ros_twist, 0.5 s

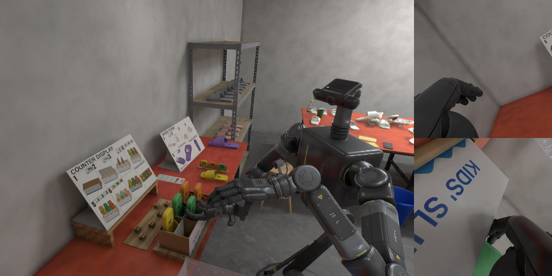R 582 -96 151, 80 -59 10, 59 81 2, 78, tips 15 0 124, 24 94 125, 6 93 125, -10 38 63, -22 40 56. L 531 256 425, 57 -6 -82, -82 9 -57, 96, tips 15 12 123, 21 -106 124, 4 -106 125, -13 -107 122, -28 -104 102. Base. Camera 693 761 867, -18 -90 -40, -98 19 2

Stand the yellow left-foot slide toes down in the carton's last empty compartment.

right_twist: {linear: {x: -0.021, y: 0.016, z: 0.002}, angular: {x: 0.00, y: 0.00, z: 0.00}}
right_gripper: {position: 0.076}
right_thumb: {thumb_x: 0.000, thumb_y: 0.002, thumb_z: 0.000}
right_index: {index_x: 0.000, index_y: -0.003, index_z: 0.000}
right_middle: {middle_x: 0.000, middle_y: 0.000, middle_z: 0.000}
right_ring: {ring_x: 0.000, ring_y: 0.003, ring_z: 0.004}
right_little: {little_x: -0.002, little_y: 0.000, little_z: 0.003}
left_twist: {linear: {x: 0.000, y: 0.000, z: 0.000}, angular: {x: 0.00, y: 0.00, z: 0.00}}
left_gripper: {position: 0.096}
left_thumb: {thumb_x: 0.000, thumb_y: 0.000, thumb_z: 0.000}
left_index: {index_x: 0.000, index_y: 0.000, index_z: 0.000}
left_middle: {middle_x: 0.000, middle_y: 0.000, middle_z: 0.000}
left_ring: {ring_x: 0.000, ring_y: 0.000, ring_z: 0.000}
left_little: {little_x: 0.000, little_y: 0.000, little_z: 0.000}
cmd_vel: {linear: {x: 0.000, y: 0.000}, angular: {z: 0.000}}
